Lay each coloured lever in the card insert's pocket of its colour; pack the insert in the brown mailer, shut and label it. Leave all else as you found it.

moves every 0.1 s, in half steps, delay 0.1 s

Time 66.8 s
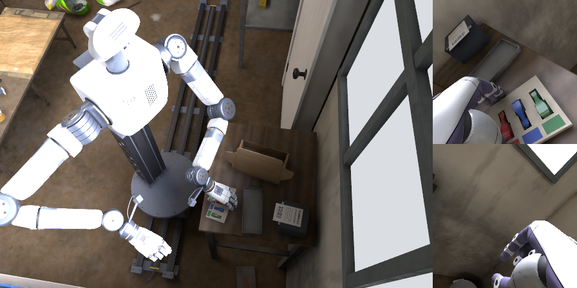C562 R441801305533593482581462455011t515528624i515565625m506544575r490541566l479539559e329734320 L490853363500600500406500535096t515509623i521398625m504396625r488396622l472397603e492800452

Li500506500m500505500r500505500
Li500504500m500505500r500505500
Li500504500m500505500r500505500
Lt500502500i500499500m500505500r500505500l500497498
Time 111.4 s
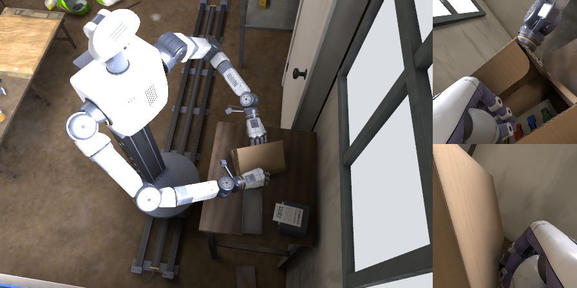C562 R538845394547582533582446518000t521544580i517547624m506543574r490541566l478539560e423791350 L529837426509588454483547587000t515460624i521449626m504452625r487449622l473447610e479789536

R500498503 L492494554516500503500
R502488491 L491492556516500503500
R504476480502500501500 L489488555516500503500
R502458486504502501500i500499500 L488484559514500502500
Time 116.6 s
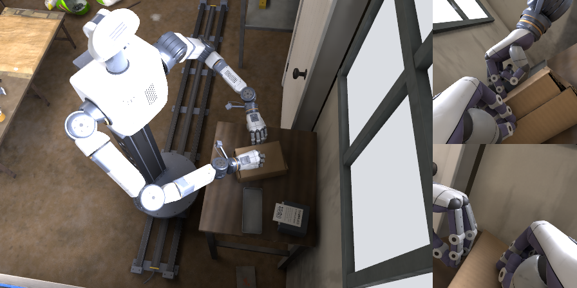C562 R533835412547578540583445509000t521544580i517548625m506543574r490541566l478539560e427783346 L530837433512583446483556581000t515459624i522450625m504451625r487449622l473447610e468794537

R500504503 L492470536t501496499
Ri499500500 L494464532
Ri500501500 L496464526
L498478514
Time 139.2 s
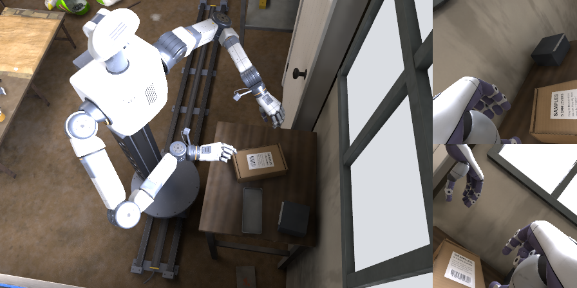C562 R500814404569572501572431502027t515517624i515576625m507544574r490540566l479539560e405787332 L546808440519596479437528573042t515482625i521425626m504425626r487424622l473423609e490767545

hold
R501500498t500501500
hold
hold
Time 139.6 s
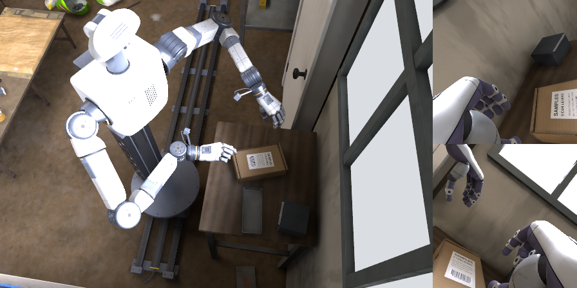C562 R501814404569572501572431502026t515518625i515575625m507544574r490540566l479539560e405787332 L546808440519596479437528573042t515481625i521425626m504425626r487424622l473423609e490767545

hold
hold
hold
hold
hold
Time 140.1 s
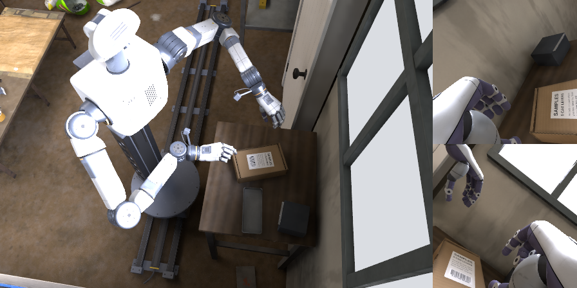C562 R501814404569572501572431502026t515519625i515575625m507544574r490540566l479539560e405787332 L546808440519596479437528573042t515481625i521425626m504425626r487424622l473423609e490767544

hold
hold
hold
hold
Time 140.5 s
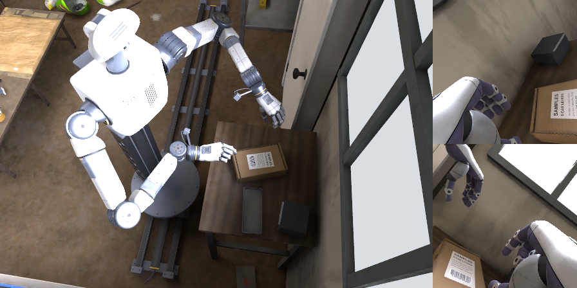C562 R501814404569572501572431502026t515519625i515575625m507544574r490540566l479539560e405787332 L546808440519596479437528573042t515481625i521425626m504425626r487424622l473423609e490767544

hold
hold
hold
hold
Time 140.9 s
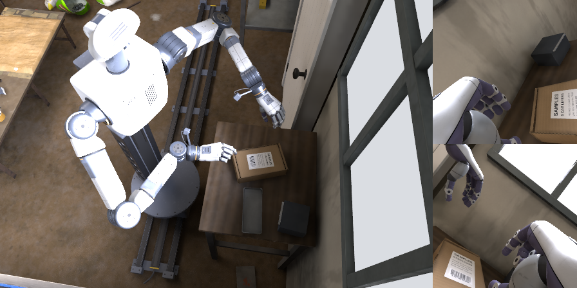C562 R501814404569572501572431502026t515519625i515575625m507544574r490540566l479539560e405787332 L546808440519596479437528573042t515481625i521425626m504425626r487424622l473423609e490767544

done
